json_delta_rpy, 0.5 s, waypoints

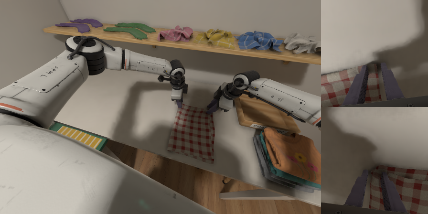R 616 -68 802, 21 19 -96, -97 -8 -22, 30. L 594 101 801, 25 -14 -96, 96 15 22, 30. Base. Head 24 49. Camera 140 32 1279, 60 26 -76, 41 -91 0

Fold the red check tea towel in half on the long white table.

{"right": {"position": {"x": 22.4, "y": 2.6, "z": 11.9}, "rotation": {"roll": 0.7, "pitch": -5.5, "yaw": -1.1}}, "left": {"position": {"x": 23.1, "y": 2.4, "z": 12.9}, "rotation": {"roll": 0.5, "pitch": -5.4, "yaw": 1.3}}}
